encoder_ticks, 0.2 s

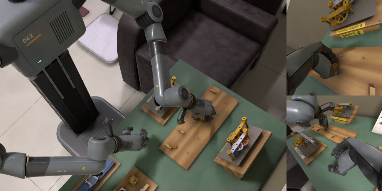R joints 30 46 -63 88 -91 29 -166, 439 19 63, -39 55 -74, 90 41 -16, 30, tips 17 23 123, 26 70 125, 6 70 125, -15 71 121. L joints 28 37 -55 83 6 -75 99, 604 252 25, 3 3 -100, -72 -69 -4, 22, tips 17 -28 123, 25 -66 124, 6 -66 124, -13 -40 66. Torso joints 806. Base. Camera 793 -230 1158, -35 32 -88, 75 66 -7
2394,2569,1334,3053,1016,2380,156,30,17,23,123,26,70,125,6,70,125,-15,71,121,2367,2474,1420,2988,2112,1193,3177,22,17,-28,123,25,-66,124,6,-66,124,-13,-40,66,806,0,0,2048

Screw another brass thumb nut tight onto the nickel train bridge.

2394,2568,1334,3052,1017,2381,155,30,17,23,123,26,69,125,6,70,125,-15,70,121,2367,2473,1418,2984,2111,1195,3178,20,17,-29,123,25,-64,124,6,-64,124,-13,-41,66,806,0,0,2048
